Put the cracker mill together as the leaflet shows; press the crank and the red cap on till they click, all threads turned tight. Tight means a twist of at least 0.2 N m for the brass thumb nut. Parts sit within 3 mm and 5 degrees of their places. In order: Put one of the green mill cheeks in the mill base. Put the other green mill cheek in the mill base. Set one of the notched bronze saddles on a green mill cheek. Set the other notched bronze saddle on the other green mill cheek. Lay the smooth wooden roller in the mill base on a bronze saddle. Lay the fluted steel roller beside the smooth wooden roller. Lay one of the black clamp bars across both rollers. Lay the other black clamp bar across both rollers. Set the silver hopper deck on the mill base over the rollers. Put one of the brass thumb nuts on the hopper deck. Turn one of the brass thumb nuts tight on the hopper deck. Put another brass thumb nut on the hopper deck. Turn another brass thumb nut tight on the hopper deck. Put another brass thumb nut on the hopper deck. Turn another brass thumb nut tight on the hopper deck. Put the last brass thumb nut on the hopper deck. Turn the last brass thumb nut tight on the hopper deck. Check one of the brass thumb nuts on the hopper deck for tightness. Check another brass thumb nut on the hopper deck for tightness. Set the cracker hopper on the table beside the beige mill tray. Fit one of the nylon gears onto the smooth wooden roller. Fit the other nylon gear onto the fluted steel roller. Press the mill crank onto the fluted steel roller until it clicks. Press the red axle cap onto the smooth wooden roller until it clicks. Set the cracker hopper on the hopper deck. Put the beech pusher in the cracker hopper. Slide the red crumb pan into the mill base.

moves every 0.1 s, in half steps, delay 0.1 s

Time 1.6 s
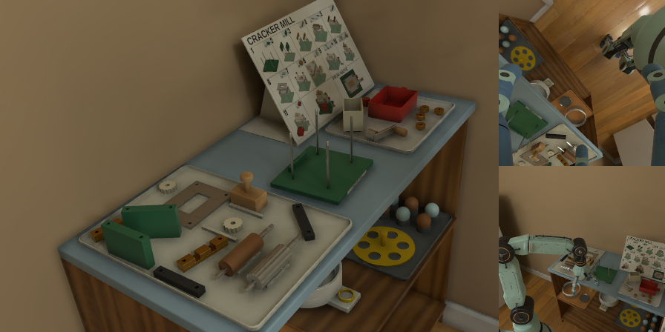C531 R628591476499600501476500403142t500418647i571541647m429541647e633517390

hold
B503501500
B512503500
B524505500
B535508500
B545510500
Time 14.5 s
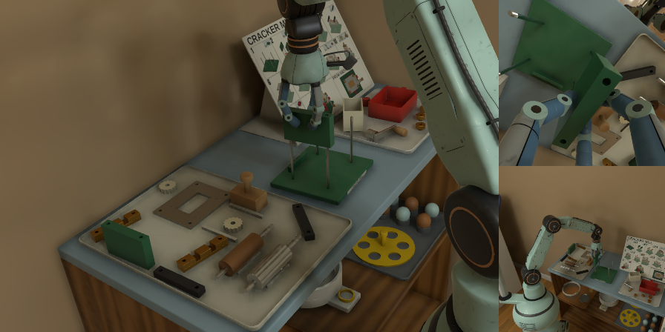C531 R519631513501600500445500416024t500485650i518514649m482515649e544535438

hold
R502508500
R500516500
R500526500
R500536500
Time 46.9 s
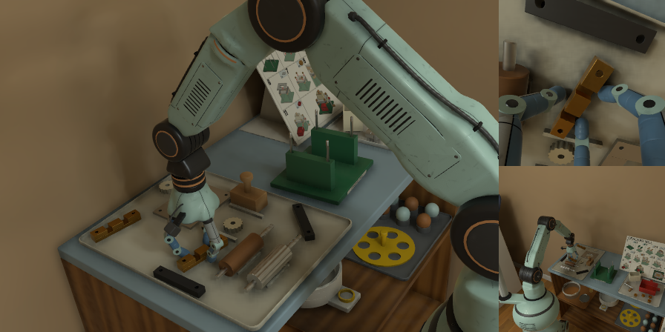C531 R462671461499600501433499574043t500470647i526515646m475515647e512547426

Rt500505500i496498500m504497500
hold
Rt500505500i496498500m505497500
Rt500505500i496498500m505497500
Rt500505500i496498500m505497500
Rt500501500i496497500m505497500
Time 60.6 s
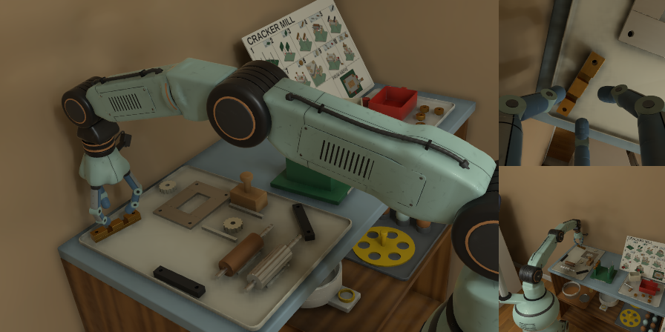C531 R416661485493599508566510426043t500470647i525515647m475515647e494586436

R497534504
R497534504502500500500
R497528504
R500522502
R500514502
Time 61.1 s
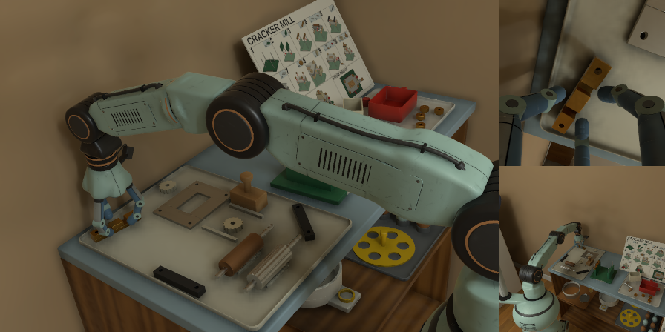C531 R416669486493599508566511426043t500470647i525515647m475515647e493590437

hold
hold
hold
Rt500506500i496497500m504497500
hold
Rt500506500i496497500m504497500
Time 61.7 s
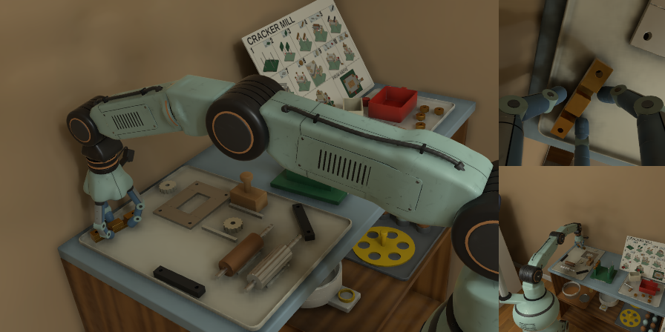C531 R416670486493599508566511426036t500474647i523513647m477513647e493591437

Rt500506500i496498500m505498500
Rt500506500i496498500m505498500
Rt500504500i495497500m505498500
Rt500500499i495497500m504497500
R500502498t500500499i495497500m505497500
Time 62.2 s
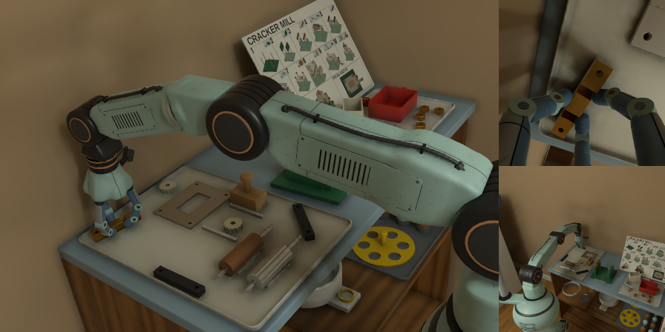C531 R416669486493599508566511426026t500478648i518511647m482511647e493591437

Rt500503499i499499499m501499499
Rt500512496i491494495m509494495
Rt500519492i483489489m517489489
Rt500523489i477485485m523485485
R500500500t500523488i482485487m517485488
Ri491485492m508486492
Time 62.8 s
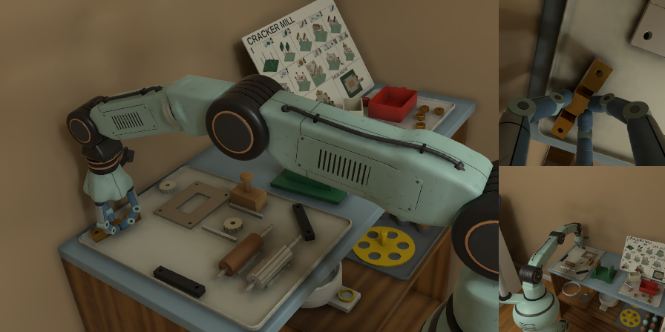C531 R416670486493599508566511426013t500479647i507510643m494509643e493591437

Rt500522489i493484493m507485493
hold
Ri494483493m506484493
R500498500
R500494500
R500486502t500523488i495482492m505483493
R500472500
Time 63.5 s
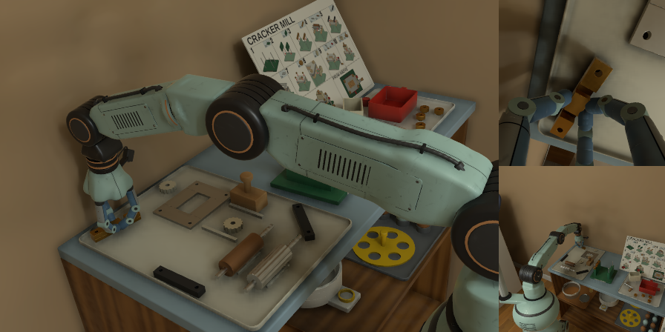C531 R416669486493599508566511426013t500479647i506509643m493509643e493591437

R500462500i496482493m504483494
R500458500
R500462500t500524487i498482493m503483494
R500470500t500523489i487488489m513488489
R500484500
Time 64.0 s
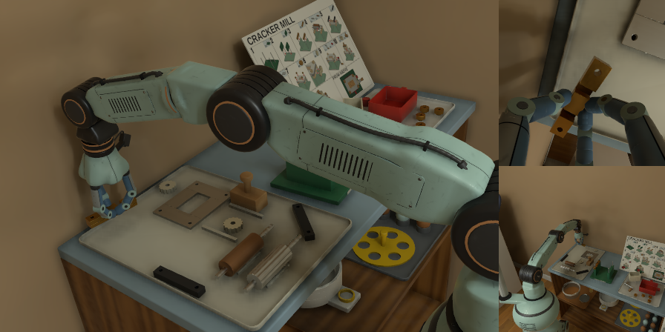C531 R416659486493599508566511426013t500478647i507509643m494509643e494587436

hold
R500498500
hold
hold
R512492504500504500500
R525482510500508500500
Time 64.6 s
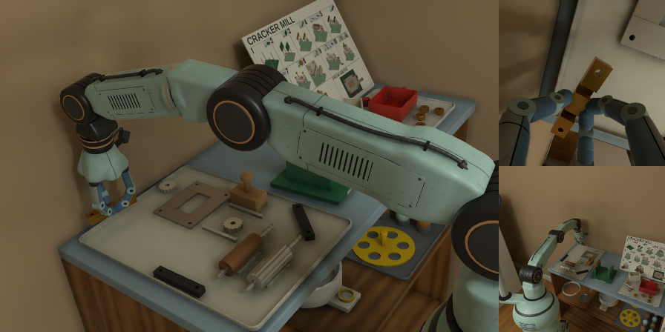C531 R416658486493599508566511426013t500479647i506510643m494510643e494587436

R543468519498514500500
R562458527498520500500
R578448533498524500500
R591440540498528500500
R595440540498530498500
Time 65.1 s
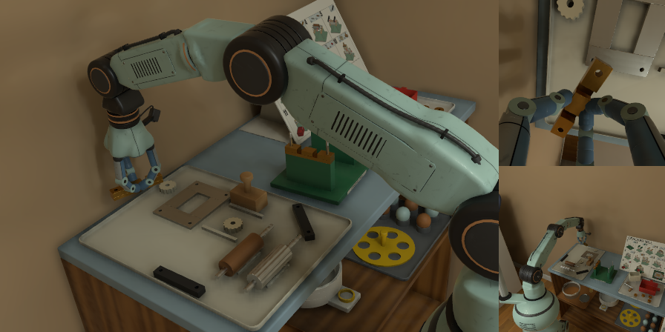C531 R432648493494600508552510415013t500479647i506510643m494510643e502570437

R598442543498532498500
R598448543498532498500
R600452543500532498500
R604456546500532498500
R606462546498532498500
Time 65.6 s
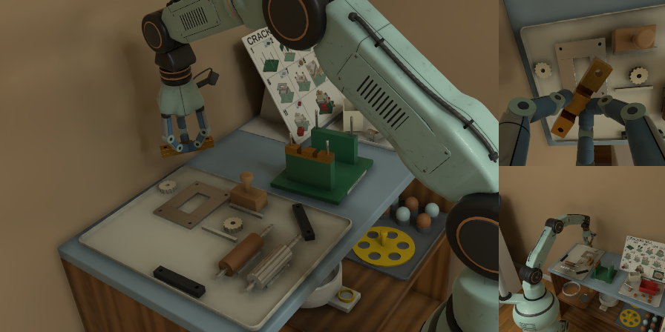C531 R462633506498600509521509403013t500479647i506510643m494510643e520549439

R606472546498534498500
R608478546500534498500
R608486546500534498500
R608490546500534498500
R609494549500534498500
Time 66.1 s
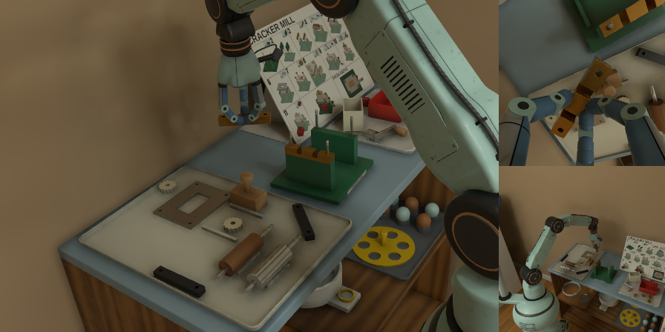C531 R492628518501600508489508401013t500479647i506510643m494510643e533542442

R609498549500534498500
R608500546500534498500
R606498546502534498500
R604502544503534496500
R591506540503530496500
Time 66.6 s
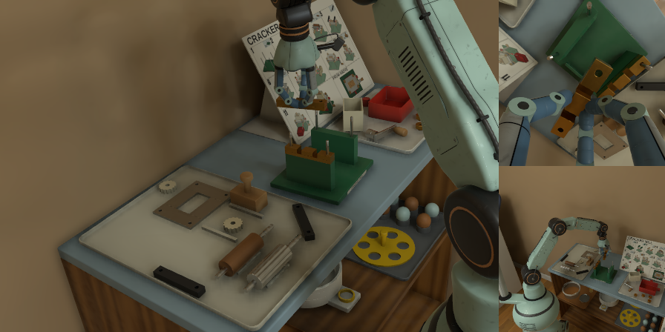C531 R522629531504600508457509410013t500479647i506510643m494510643e544541448

R570508530502522498500
R551512521500514500500
R531514511500508498500
R511510506502504498500
R502504500
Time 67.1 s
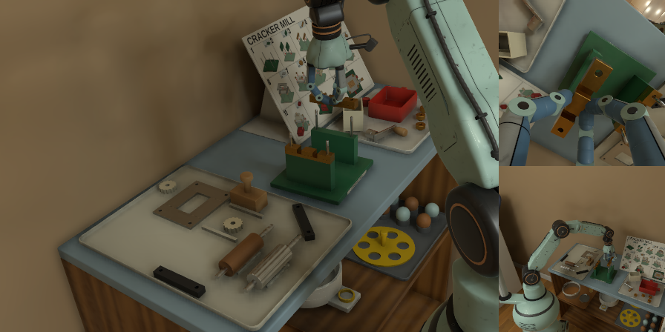C531 R535632537506600508446510416013t500479647i506510643m494510643e548543451

hold
R500498500
hold
hold
R498502500
R498506500
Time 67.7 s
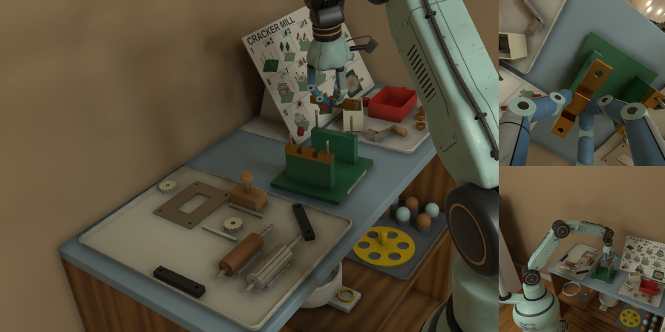C531 R535632537506599508446510416013t500479647i506510643m494510643e548543452

R498506498500500502500
R500506498
R500508498
R500508500
R498506500
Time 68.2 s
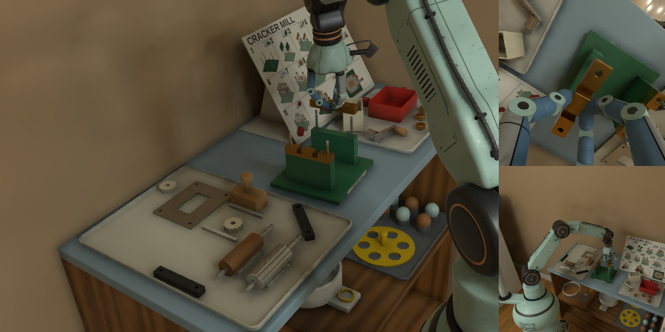C531 R534635536505600508446510416013t500479647i506510643m494510643e548544452

R498506500500500502500
R500508500
R500510500
R500510498
R500508498
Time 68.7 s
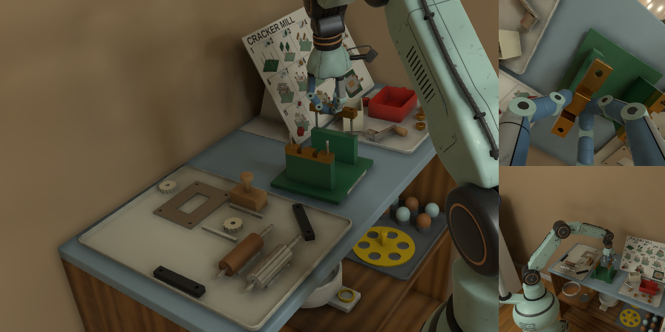C531 R534638536504600508446509416013t500479647i506510643m494510643e548544453

R500510500
R500510500
R500508500
R500508500
R498510500
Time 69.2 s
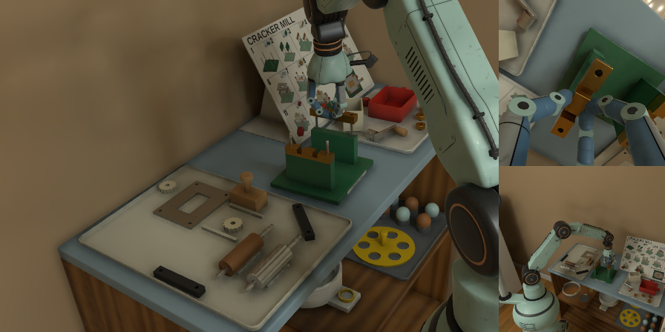C531 R534640537504600508446509416012t500479647i506510643m494510643e548545454

R498512500
R500498500
hold
hold
R498498500
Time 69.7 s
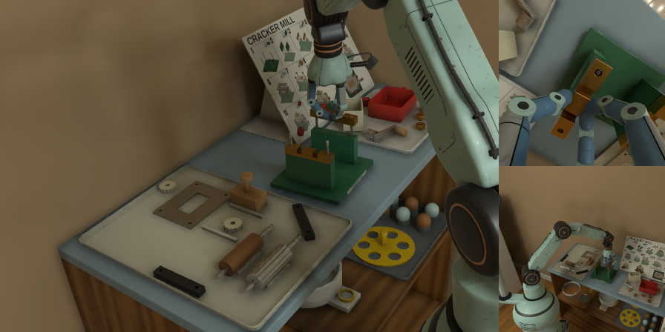C531 R534641536504600508446509416012t500479647i506510643m494510643e548545454

hold
hold
hold
R498496500500500498500
R498494500499500496500
R498496500499500496500
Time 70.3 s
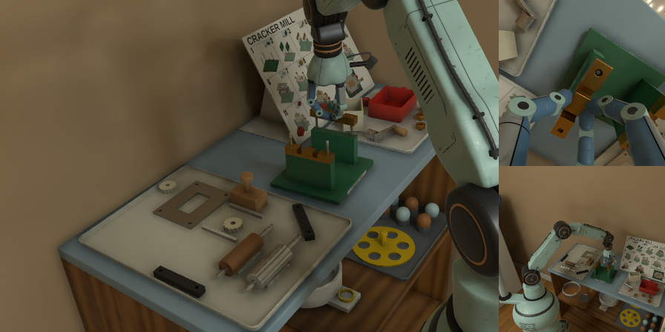C531 R534641536505600508446509417012t500479647i506510643m495510643e547546454

R498500500
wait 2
R500500498
hold
R500500500
hold
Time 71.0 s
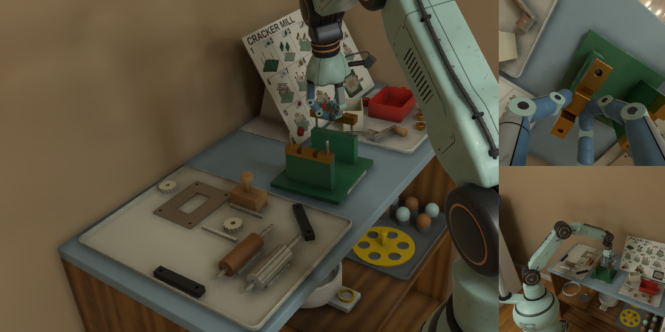C531 R534641537507600507446510416012t500479647i506510643m494510643e547546454

R500500500
R500500502
hold
R498498500
R498502500
R498506500
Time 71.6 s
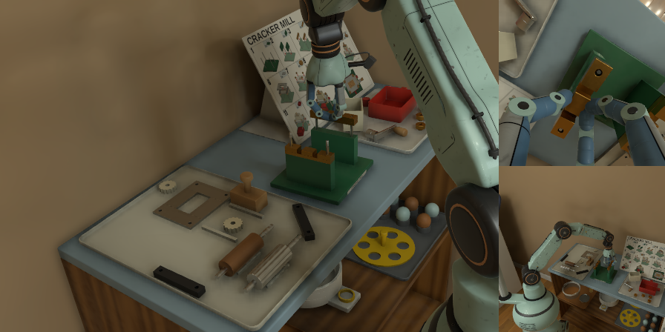C531 R534641537507600507446510416012t500479647i506510643m495510643e547546454

R500510500
R500510500
R500508500
R500508498
R498510498
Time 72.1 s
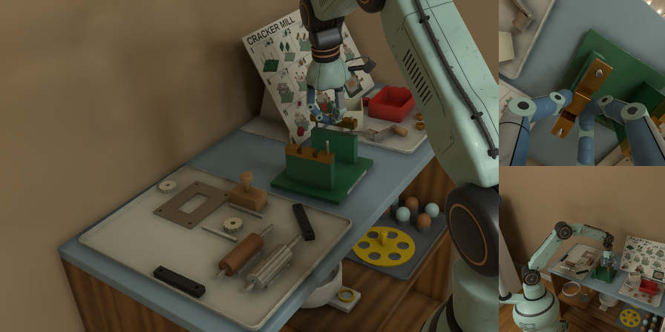C531 R534644537507600507446510416012t500479647i506510643m495510643e547547455

R498510500
R500508500
R500508500
R500510500
R500510498
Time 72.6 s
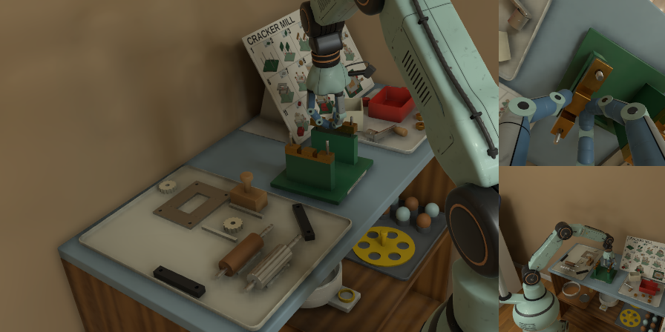C531 R534647537507600507446510416012t500479647i506510643m495510643e546548456

R500510498
R498508500
R498508500
R500508500
R500506500
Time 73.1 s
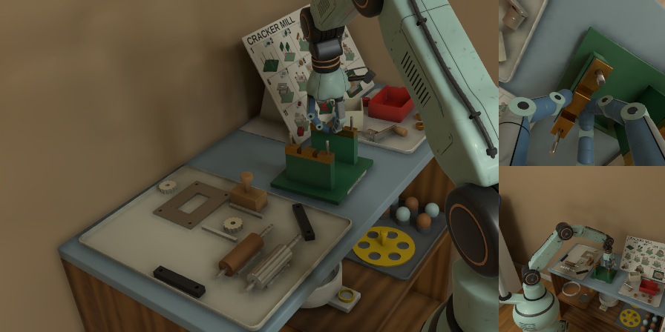C531 R534650537507600507446510416012t500479647i506510643m495510643e546549457

R500498500
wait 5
R500500500t500522489i487488490m513489490
Rt500517491i492491493m508491493
Rt500505496i504499500m496499500
Rt500495499i515505503m485505503
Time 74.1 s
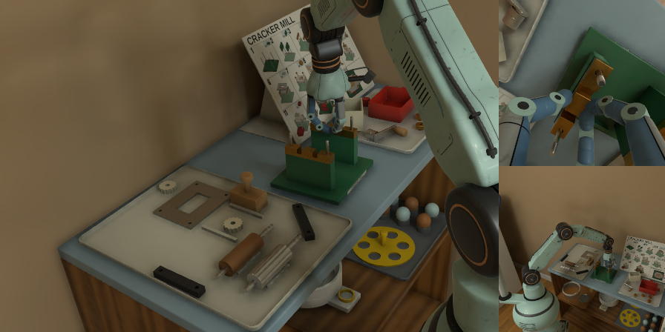C531 R534649537507600507446510416013t500479647i506510643m494510643e546549457

Rt500493500i517506504m483506504
Rt500493501i517505504m483505504
Rt500496501i509501502m491501502
Rt500499500i503499500m497499500
Rm500499500
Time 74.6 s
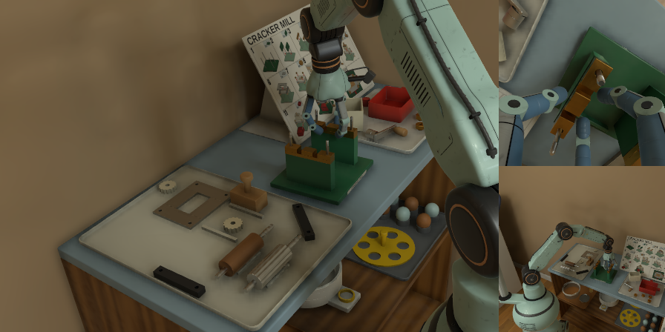C531 R534649537507600507446510416041t500472647i524515647m476515647e546549457

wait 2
R498494498t500490500i508505500m492505500
R498486498t500488500i511506500m490506500
R495474493500502500500m491505500
R490464486500508500500
R479454468500518502500
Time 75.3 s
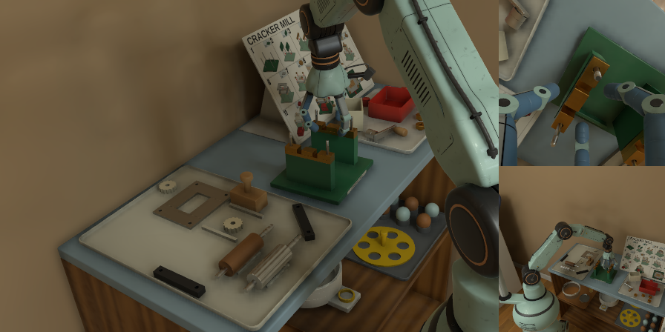C531 R533645535507600507445510417062t500461647i534519646m466520647e546546454

R467448452499526504500
R456450434501536504500
R447456418501546504500
R440468409499552504500
R437478404499556506500
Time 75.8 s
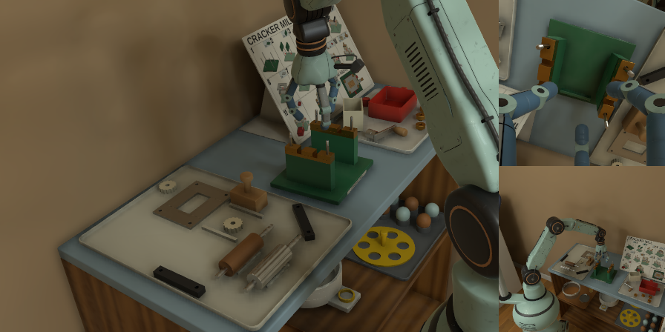C531 R522633518505600507420508440064t500460647i535520646m465520647e544535438

R435488402499558506500
R435494402499558506500
R434498400497558506500
R434502400497558506500
R435510402497558504500
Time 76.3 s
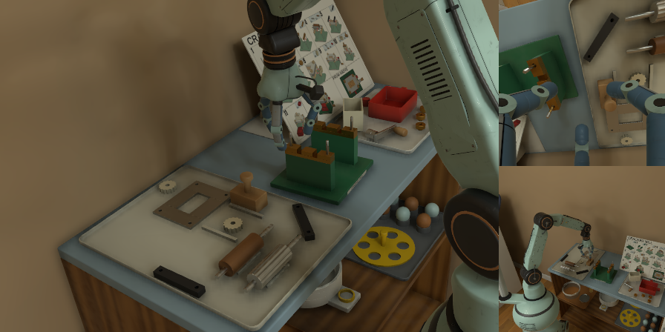C531 R504630491503600504400503491064t500460647i535520646m465520647e541528422

R437522404497556504500
R442538409497552504500
R445554416497548504500
R451568427497542504500
R458576436497536504500
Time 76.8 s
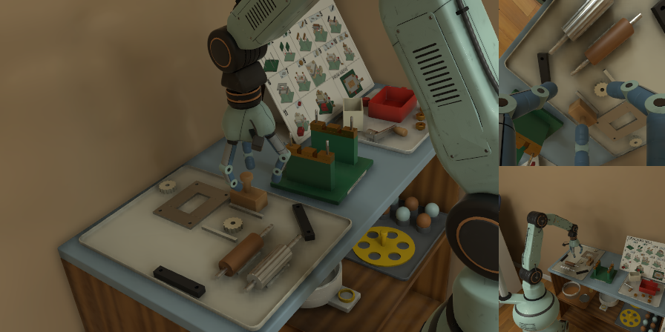C531 R490638468502600502407501536064t500460647i535520646m465520647e537527416

R466572450497530504500
R476560463498522502500
R486542477500512502500
R494528489500506502500
R499512496
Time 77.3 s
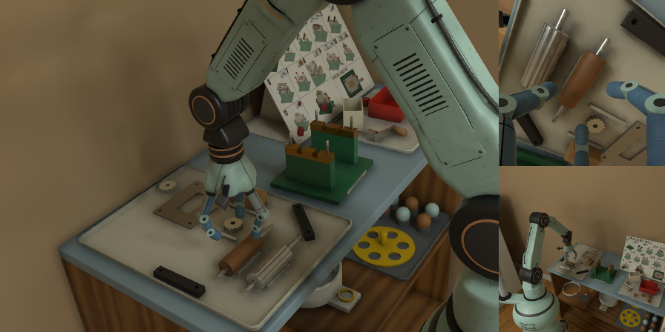C531 R481656456501600501419500559064t500460647i535520646m465520647e528532418

R500504498
hold
hold
R500506502
R500514502
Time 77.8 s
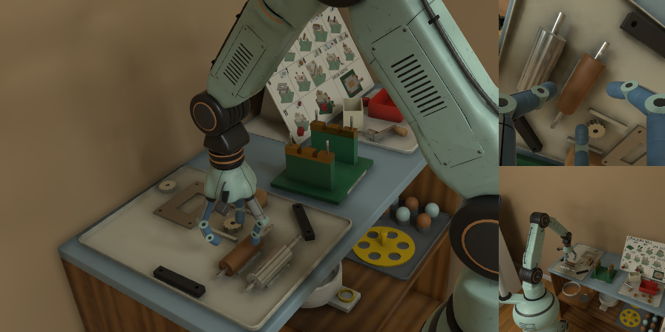C531 R481657455500600500419500559064t500460647i535520646m465520647e528533418

R498522500
R498528498
R500530500
R500530500
R500526500
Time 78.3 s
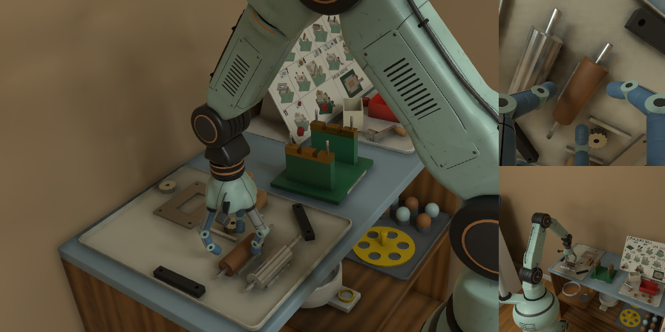C531 R481664456500600500419500559064t500460647i535520646m465520647e523536421

R500522500
R500516500
R500510500
hold
R500502500
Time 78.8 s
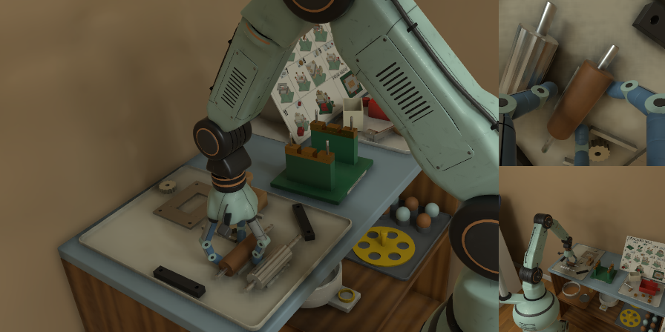C531 R481669456500600500419500559064t500460647i535520646m465520647e522538422

hold
hold
Rt500510500i494497500m507496500
Rt500508501
Rt500508501i494497500m507496500
Rt500509500i494496500m506496499
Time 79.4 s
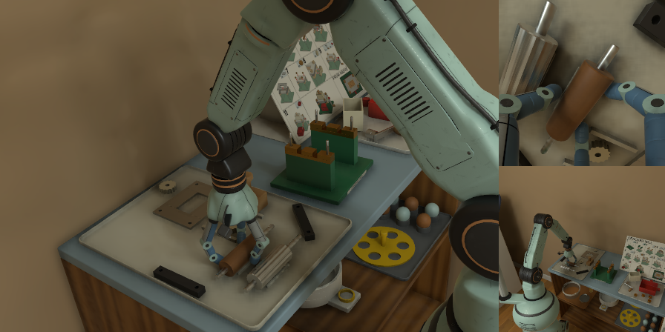C531 R481669456500600500419500559052t500467647i531518646m470517647e521538422

Rt500509500i495496501m507495499
Rt500510500i496496501m507494499
Rt500512498i495494500m506492498
R500500500t500516495i494492498m505491497
Rt500518493i494490497m504489497
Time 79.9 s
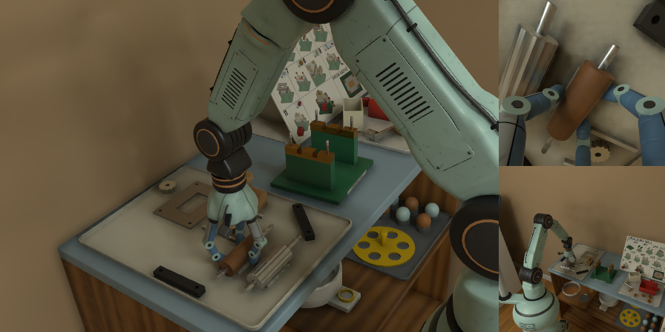C531 R481669455500600500419500559045t500470650i527517648m475517647e522538422

Rt500518493i496490497m503489497
R500500500500502500500
hold
hold
R500496500
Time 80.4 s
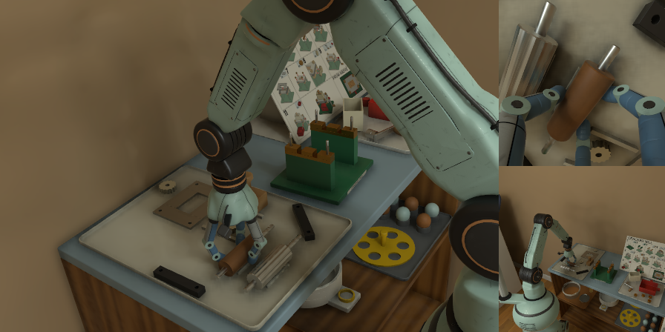C531 R481669455500600500420500560045t500471649i527517648m474517647e522538422

R500490500
R500480500
R500470500
R500460500
R500460500
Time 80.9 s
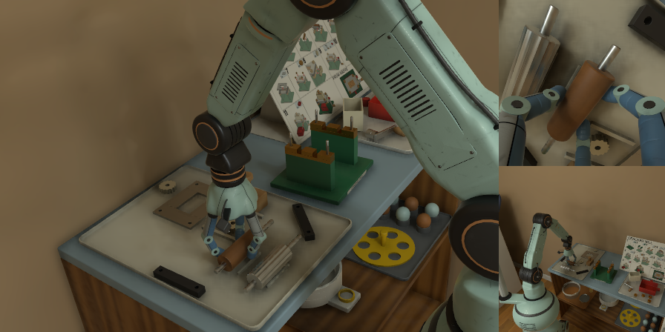C531 R481664455500600500420500560045t500471649i527517648m474517647e525535420

R500470500
R500480500
R500488502
hold
hold
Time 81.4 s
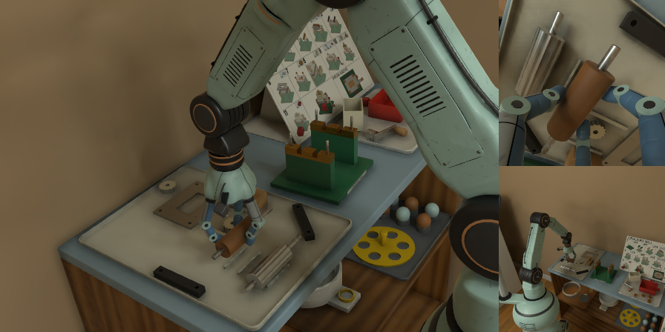C531 R481657456500600500420500560045t500471649i527517648m474517647e527533418

hold
R500486502
R503466505
R507442509500500502500
R510422516502498502500
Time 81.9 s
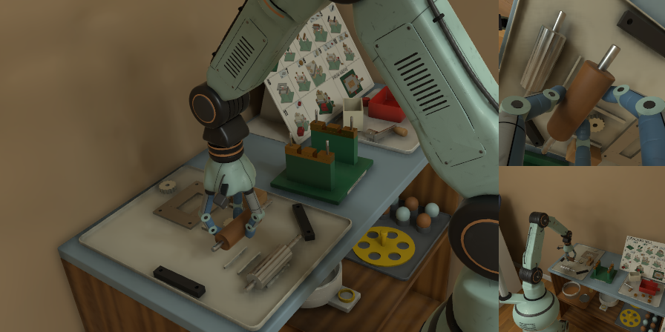C531 R481651457499600500420499560045t500471649i527517648m474517647e531530416

R514406525502498502500
R520402536503500505500
R532420554505500507500
R541442570505498507500
R549468585507496509500
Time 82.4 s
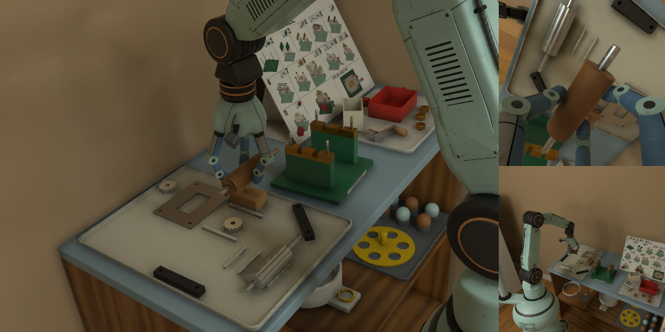C531 R489628469494600504419493558045t500471649i527517648m474517647e543524411

R556486599508496512500
R560496603510498512500
R561500606510498512500
R563500608510498512500
R561502606510498512500
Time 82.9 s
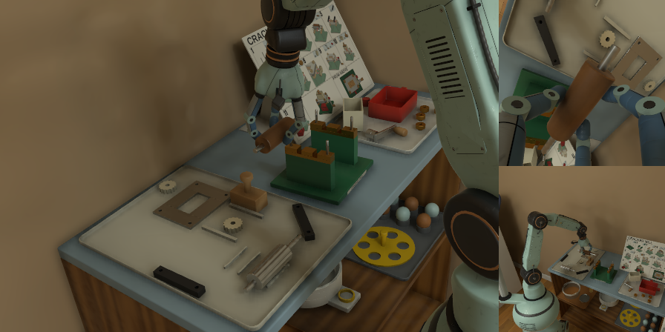C531 R505626498482598511419478555045t500471649i527517648m474517647e547525421

R562506604510496514500
R558514599510496512500
R554530590511498510500
R544546574509498510500
R530554554507500507500
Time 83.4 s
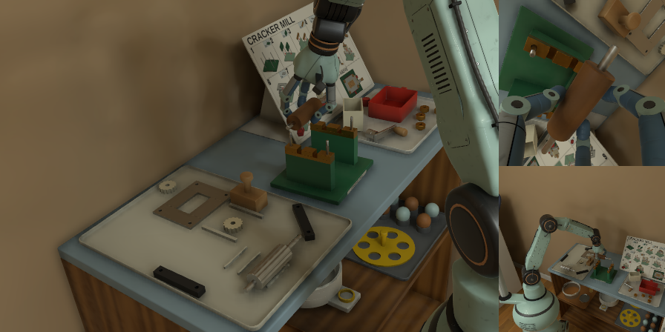C531 R519632523471594518420465550045t500471649i527517648m474517647e551532437

R518554536505500505500
R510540516
R503526505
R500510500
hold
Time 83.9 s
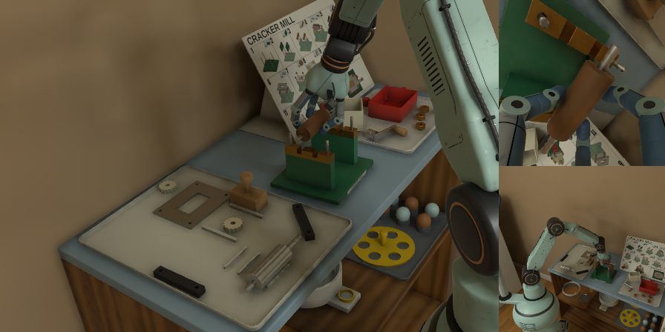C531 R522641528469593520421463549045t500471649i527517648m474517647e552536444

hold
R500502498
R502506498502502500500
R502508498
R500508500502500500500
R500510500
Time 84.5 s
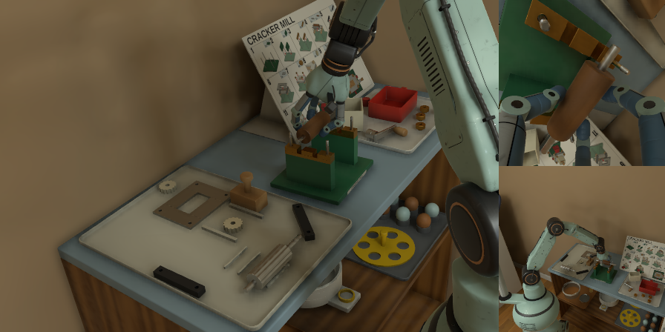C531 R523643528469592521422462549045t500471649i527517648m474517647e551536444

R500510500
R500508500
R500508500
R500510500
R500510500
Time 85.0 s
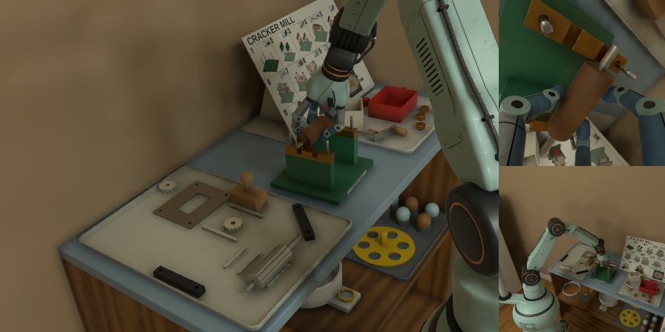C531 R523646528468592522422462549045t500471649i527517648m474517647e551537446

R500510500
R500510498
R500510498
R500510500
R500510500
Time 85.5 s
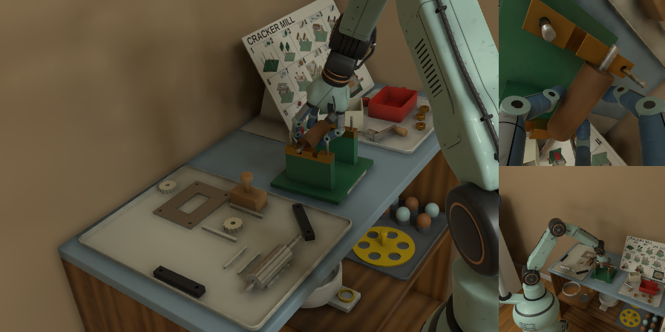C531 R522648528468592522422462549045t500471649i527517648m474517647e551538447

R500508500
R500508500
R500500500
R500498500m503490498
hold
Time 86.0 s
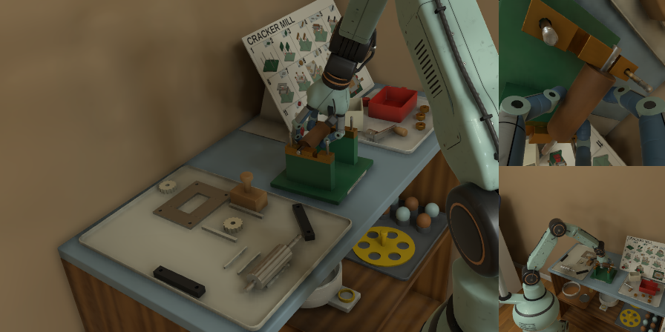C531 R523649528469592522422462549045t500472648i526518647m474517647e551539447

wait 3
Rt500497499i506503500m493504500
Rt500493499i507504500
Rt500494498i507504500
Rt500492499i506503500m494503500
Rt500493500i502500500m497500500
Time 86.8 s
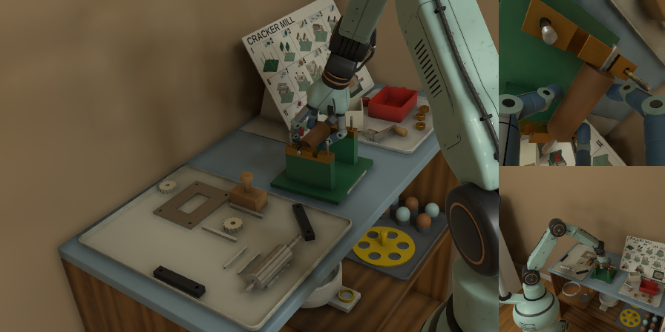C531 R523649528468592522422462549061t500464647i533522647m467522647e551539447

Rt500496500i500498499m499499500
Rt500499500i500496499
Rt500501500i499496499m501499500
Ri500499500
hold
Ri500501501
Ri499502501
Rt500498500i502501500m499500500
R500494498
